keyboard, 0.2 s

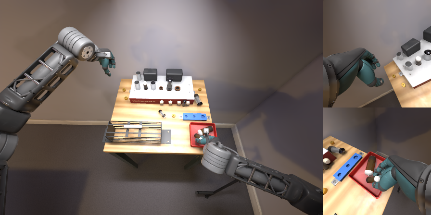R 187 619 188, -40 82 40, 91 34 22, 13, tips 15 32 124, 24 62 126, 6 58 125, -10 44 55. L -244 434 471, -3 100 0, -2 0 -100, 40, tips 15 -19 124, 24 -74 126, 7 -74 126, -10 -40 66. Head 1 59. Camera 649, 0 86 51, 100 0 0

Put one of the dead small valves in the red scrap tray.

R> thumb -1 -10 2 index 1 8 2 middle 0 4 1 L> d35 f12 w3 j7 x6 index 0 1 0 middle 0 -1 0 ring -1 0 0
